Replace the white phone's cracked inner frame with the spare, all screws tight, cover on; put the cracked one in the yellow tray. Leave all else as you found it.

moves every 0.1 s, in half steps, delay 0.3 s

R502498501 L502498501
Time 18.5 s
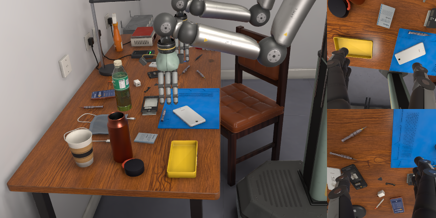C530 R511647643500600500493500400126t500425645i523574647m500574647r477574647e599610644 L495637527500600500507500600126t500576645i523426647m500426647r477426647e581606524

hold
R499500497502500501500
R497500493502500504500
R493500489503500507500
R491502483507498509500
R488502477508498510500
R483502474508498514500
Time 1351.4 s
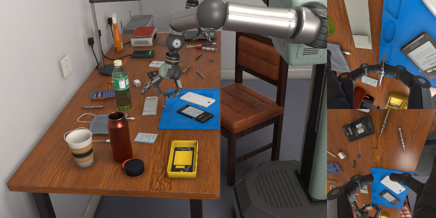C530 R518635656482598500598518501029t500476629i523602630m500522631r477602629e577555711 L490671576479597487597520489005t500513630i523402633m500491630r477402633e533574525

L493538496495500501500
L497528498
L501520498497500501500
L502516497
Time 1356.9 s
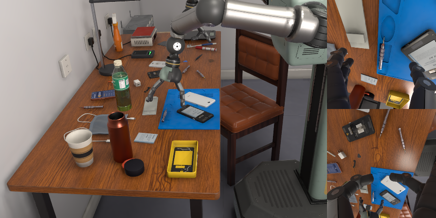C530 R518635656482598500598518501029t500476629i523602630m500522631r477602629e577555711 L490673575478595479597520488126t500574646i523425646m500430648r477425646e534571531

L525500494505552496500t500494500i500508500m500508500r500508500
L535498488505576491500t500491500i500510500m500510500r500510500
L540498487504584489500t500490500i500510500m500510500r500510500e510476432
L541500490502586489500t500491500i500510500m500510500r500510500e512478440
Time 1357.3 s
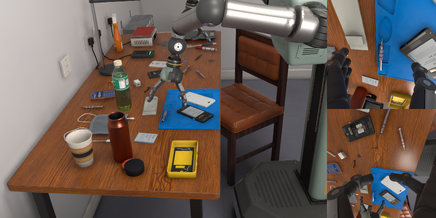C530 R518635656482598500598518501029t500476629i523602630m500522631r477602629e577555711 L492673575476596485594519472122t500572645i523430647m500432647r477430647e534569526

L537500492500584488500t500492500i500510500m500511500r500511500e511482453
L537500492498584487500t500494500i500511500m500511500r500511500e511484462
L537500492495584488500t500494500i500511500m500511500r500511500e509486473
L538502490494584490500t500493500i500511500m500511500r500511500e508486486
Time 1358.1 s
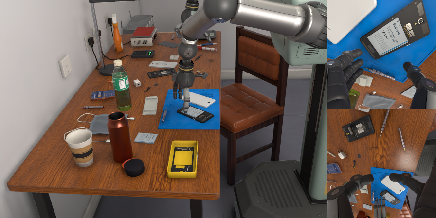C530 R518635656482598500598518501029t500476629i523602630m500522631r477602629e577555711 L509674571491599507501507400080t500554645i523455647m500456647r477455647e539560509

L536500494489584496500t500485499i500510499m500510499r500510499e498500515
L529500494490566497500t500500499i500501500m500501500r500501500e498496515
L515498498496532500500t500498500m500499500e500496512
L505500499t500501500i500497500
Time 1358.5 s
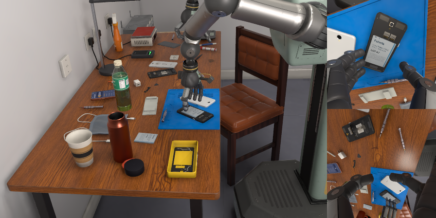C530 R518635656482598500598518501029t500476629i523602630m500522631r477602629e577555711 L518674570499600501437500423063t500543645i523461646m500462646r477462646e539558512

hold
hold
L508500537501496498500
L514502578
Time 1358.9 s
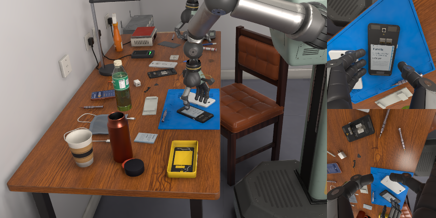C530 R518635656482598500598518501029t500476629i523602630m500522631r477602629e577555711 L519674570499600500431499428066t500544645i523459646m500460647r477460647e540557513

L515502597500494500500
L514502594500494500500e492514584
L517502594500494500500e497514587
L516502584500494500500e501516577
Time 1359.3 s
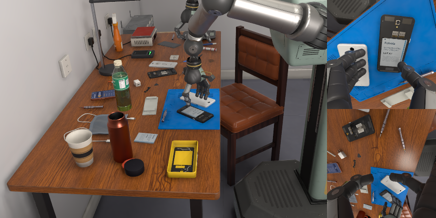C530 R518635656482598500598518501029t500476629i523602630m500522631r477602629e577555711 L521675583500600500433500426066t500543645i523459646m500460647r477459647e537560524

L512500551
L504500516
hold
hold
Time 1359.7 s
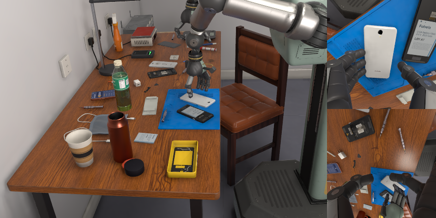C530 R518635656482598500598518501029t500476629i523602630m500522631r477602629e577555711 L524676601500600499436500423066t500543645i523459646m500460647r477459647e538562539

hold
hold
L503508499
L504518498502500501500
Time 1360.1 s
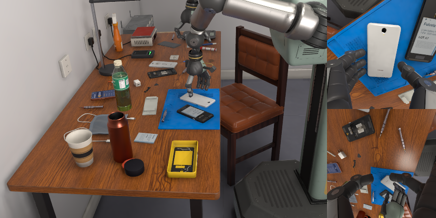C530 R518635656482598500598518501029t500476629i523602630m500522631r477602629e577555711 L523676601500600500436500423066t500543645i523459646m500460647r477459647e538562539

L504524498
L504522498
L503514499
hold
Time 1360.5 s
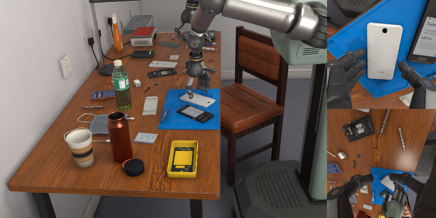C530 R518635656482598500598518501029t500476629i523602630m500522631r477602629e577555711 L524679601500600500436500423066t500543645i523459646m500460647r477459647e537565539

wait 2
L501500498
L502506497499502502500
L502508497
L503508499
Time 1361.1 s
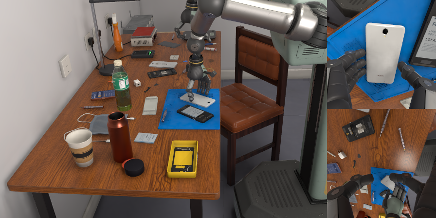C530 R518635656482598500598518501029t500476629i523602630m500522631r477602629e577555711 L524681601500600501436500423066t500543645i523459646m500460647r477459647e536566540

hold
hold
hold
Lt500496500i500504500m500503500r500503500
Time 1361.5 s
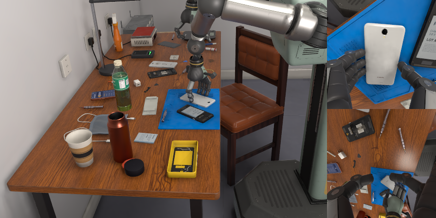C530 R518635656482598500598518501029t500476629i523602630m500522631r477602629e577555711 L524683601499600500435500424066t500543645i523459646m500460647r477459647e536567540

Lt500493500i500507500m500507500r500507500
Lt500490500i500510500m500510500r500510500
Lt500488500i500511500m500512500r500512500
Lt500498500i500501500m500501500r500501500
Lt500497499i500501499m500501499r500501499
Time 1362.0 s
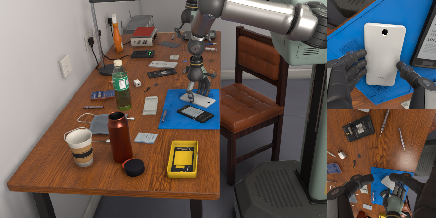C530 R518635656482598500598518501029t500476629i523602630m500522631r477602629e577555711 L524683601499600500435500424053t500537645i523466646m500466647r477466647e536567540

Lt500496499m500500499r500500499
Lt500494499i500504499m500504499r500504499
Li500504500r500504500
hold
hold
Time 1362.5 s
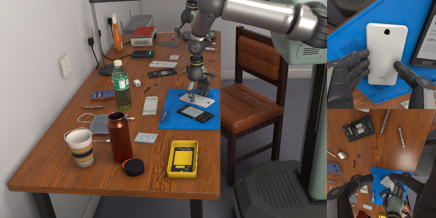C530 R518635656482598500598518501029t500476629i523602630m500522631r477602629e577555711 L524683601499600500435499424048t500533644i523468646m500468646r477469646e536567541

hold
hold
L502496497
L502492497
L501490498t500497500i500503500m500503500r500503500
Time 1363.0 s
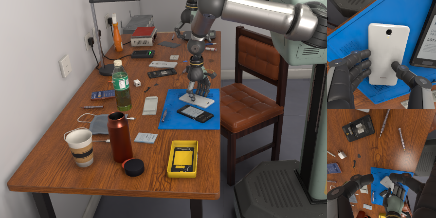C530 R518635656482598500598518501029t500476629i523602630m500522631r477602629e577555711 L524683601499600500435500424041t500530644i523470646m500471646r477471646e536567540

L503492499
L503494499t500500501i500502501m500501501
Lt500500501i500500501m500499501r500500501
L501498498t500497500i500501500m500501500r500502500
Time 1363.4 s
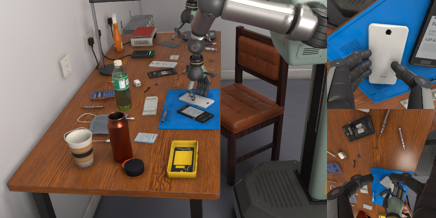C530 R518635656482598500598518501029t500476629i523602630m500522631r477602629e577555711 L524682601499600500435500424036t500527644i523473646m500474646r477474646e536566540

Lt500501500m500501500r500500501
Lt500497500i500503500m500502500r500502500
Lt500500501i500501500r500499500
Lt500504500i500497500m500497500r500497499
Lt500508500i500493500m500493500r500493500
Lt500510500i500490500m500490500r500490500
Lt500511500i500489500m500489500r500489500
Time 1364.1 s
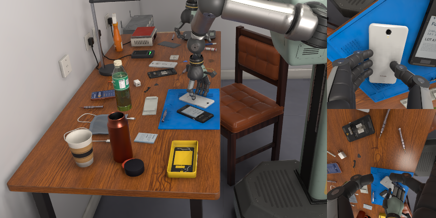C530 R518635656482598500598518501029t500476629i523602630m500522631r477602629e577555711 L524681601499600500435500424036t500527645i523474647m500474646r477474647e537566540

hold
Lm500496500
hold
hold
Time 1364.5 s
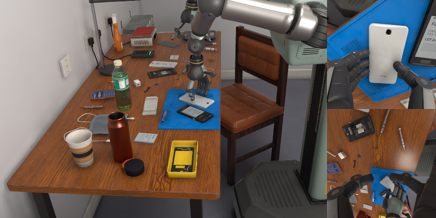C530 R518635656482598500598518501029t500476629i523602630m500522631r477602629e577555711 L524681601499600500435500424056t500537645i523464647m500464647r477464647e537566540

L500498496
L496498491504500498500
L494498487506500494500
L497500489
hold
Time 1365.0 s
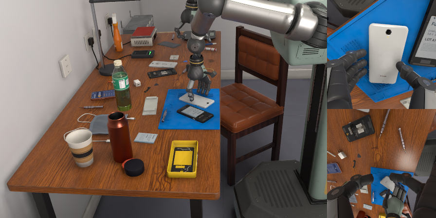C530 R518635656482598500598518501029t500476629i523602630m500522631r477602629e577555711 L524681600500600500435500424061t500540645i523461647m500462647r477461646e536566538

hold
L502502501
L500504500
L501506498
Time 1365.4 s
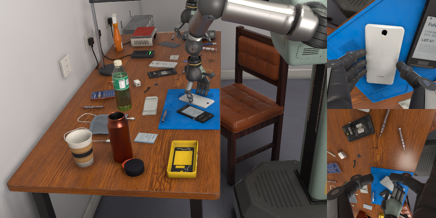C530 R518635656482598500598518501029t500476629i523602630m500522631r477602629e577555711 L523682599502600502435503424061t500540645i523461647m500462647r477461646e536567536

L501506498
L501506498
L501504498
L503502499503500499500
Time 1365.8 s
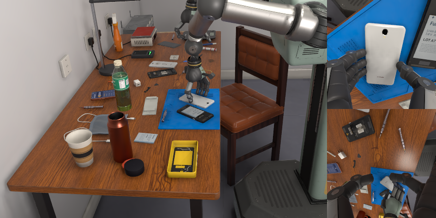C530 R518635656482598500598518501029t500476629i523602630m500522631r477602629e577555711 L523683599502600502435503424061t500540645i523461647m500462647r477461646e536568537

hold
hold
Lt500498500i500502500m500502500r500502500
Lt500495500i500505500m500505500r500505500
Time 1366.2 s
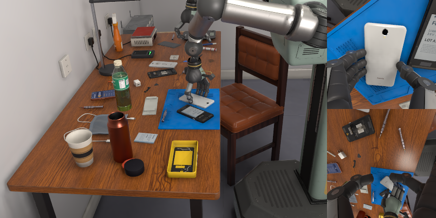C530 R518635656482598500598518501029t500476629i523602630m500522631r477602629e577555711 L522683599502600503435504424061t500540645i523461647m500462647r477461646e535568536

hold
Lt500495500i500505500m500505500r500505500
Li500505500m500501500r500499500
Li500501500m500499500
hold
Lt500495500
Li500501500
Lt500495500
hold
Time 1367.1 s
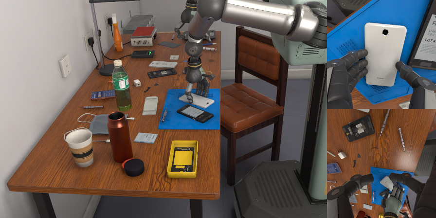C530 R518635656482598500598518501029t500476629i523602630m500522631r477602629e577555711 L522683599502600503435504424057t500538645i523463647m500463647r477463647e535568536

Li500501500
Lt500495500
hold
Lt500499500
Lt500496500i500503500m500502500r500502500
Lt500494500m500503500r500503500
hold
Lt500494499i500503499
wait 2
L503500499
L503498499
hold
L504496498
L504494498t500495500i500503500m500503500r500503500
L501492498500500500500i500503500m500504499
L501486498t500496500i500503500m500504499r500503499
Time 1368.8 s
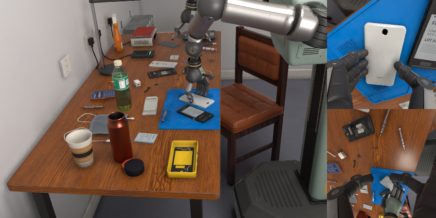C530 R518635656482598500598518501029t500476629i523602630m500522631r477602629e577555711 L523683599502600503435504424053t500535644i523465646m500464647r477465647e535568536

L501480498t500496500i500504500m500504500r500503500
L501476498t500501501i500502500m500502500
L503484499t500503501
Lt500502500r500501500
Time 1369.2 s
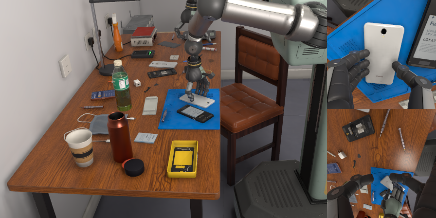C530 R518635656482598500598518501029t500476629i523602630m500522631r477602629e577555711 L523680599502600503435504424043t500530644i523469646m500469646r477468646e536566536

Lt500501500
Li500496500m500496500r500497500
Lr500496500
Li500496500m500496500
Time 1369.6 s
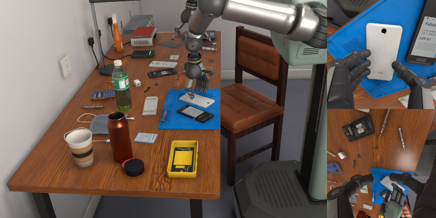C530 R518635656482598500598518501029t500476629i523602630m500522631r477602629e577555711 L523678599502600503435504424044t500531645i523469646m500469646r477469647e536565535

Li500496500m500496500r500496500
Li500496500m500496500r500496500
Li500496500m500496500r500496500
Li500496500m500496500r500496500
Li500496500m500496500r500496500
Li500496500m500496500r500496500
Li500496500m500496500r500496500
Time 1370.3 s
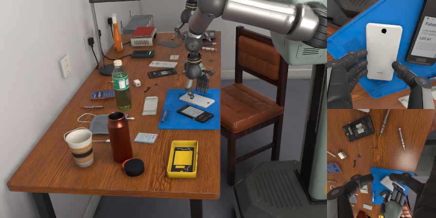C530 R518635656482598500598518501029t500476629i523602630m500522631r477602629e577555711 L523679599502600503435504424052t500531645i523461646m500461646r477461646e536565535

Li500496500m500496500r500496500
Li500496500m500496500r500496500
Li500496500m500496500r500496500
Li500495500m500495500r500495500
L498500496i500495500m500495500r500495500
L491506495499500502500i500495500m500495500r500495500
L488510493i500495500m500495500r500495500
L488508493498502503500i500496500m500496500r500495500
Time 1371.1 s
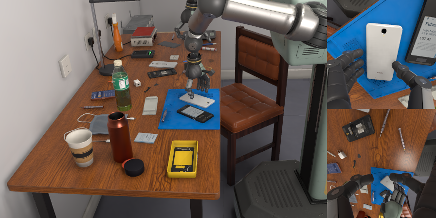C530 R518635656482598500598518501029t500476629i523602630m500522631r477602629e577555711 L522679599502600503435504424061t500531645i523453646m500453646r477453647e536565535

L486508492i500497500m500496500r500496500
L488508493497500501500i500497500r500496500
L491506495497500501500m500497500r500497500
Li500498500r500497500
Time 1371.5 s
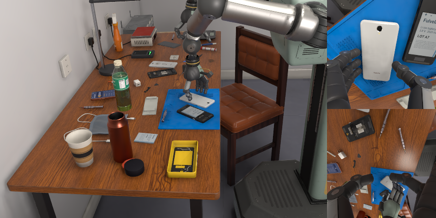C530 R518635656482598500598518501029t500476629i523602630m500522631r477602629e577555711 L519681598501600502434502425066t500531645i523448646m500448646r477447647e536566536

Li500498500m500498500
Lr500498500
Li500498500m500498500r500498500
L503500499r500498500
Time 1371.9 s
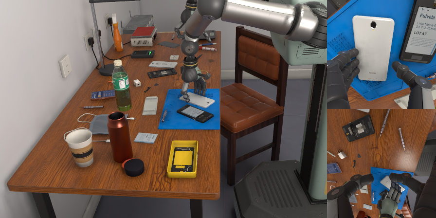C530 R518635656482598500598518501029t500476629i523602630m500522631r477602629e577555711 L518682597500600501434501425069t500531645i523445646m500445646r477444647e536567537

L503502502502500501500r500498500
Li500499500m500499500r500498500
L503500499i500499500r500498500
Lt500499500m500499500
Li500499500r500498500
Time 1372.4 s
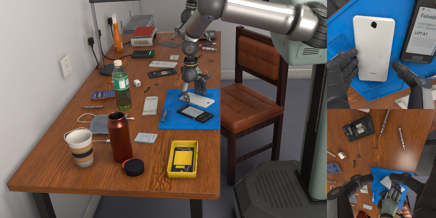C530 R518635656482598500598518501029t500476629i523602630m500522631r477602629e577555711 L518682598500600501434501425070t500531645i523444646m500443646r477442647e536568537

Li500498500m500498500r500497500
Li500499500m500499500r500498500
Li500499500m500499500r500498500
Li500499500m500499500r500498500
hold
Lr500498500
Li500499500m500499500
Lr500498500
hold
Li500499500m500499500r500498500
Lt500499500r500498500
hold
Li500499500m500499500r500498499
Lt500501500i500493500m500493500r500498500
L501496498t500502500i500493500
L501494498i500493500m500493500
Li500496500
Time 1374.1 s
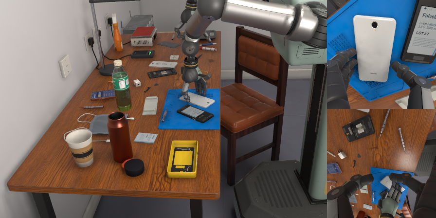C530 R518635656482598500598518501029t500476629i523602630m500522631r477602629e577555711 L518682598500600501434501425072t500529644i523440647m500440647r477432647e536568537

hold
hold
hold
L504508498t500499500
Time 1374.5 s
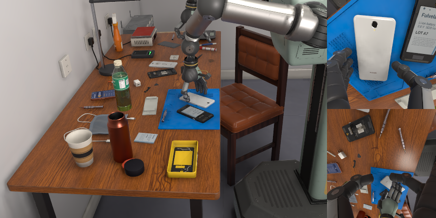C530 R518635656482598500598518501029t500476629i523602630m500522631r477602629e577555711 L518682598500600501434501425082t500531644i523431647m500431647r477431647e536567537

L504516498t500497499
L503514499501500498500
hold
L501502498t500498499
L503504499t500497498
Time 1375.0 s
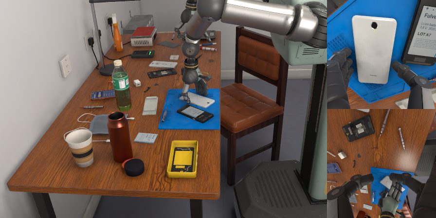C530 R518635656482598500598518501029t500476629i523602630m500522631r477602629e577555711 L518684598501600501434501425080t500529644i523431647m500431647r477431647e535569537

L503504499t500496498
L503502499500500500500t500495498
Lt500494498
Lt500495499
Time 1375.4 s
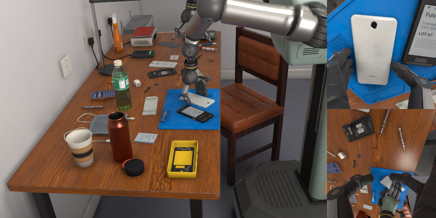C530 R518635656482598500598518501029t500476629i523602630m500522631r477602629e577555711 L518685598501600501434501425079t500528642i523431647m500431647r477431647e535569537

Lt500504503r500501500
L503496499t500507504
L501490498t500508504i500499500m500499500
L496486491494500506500t500509503
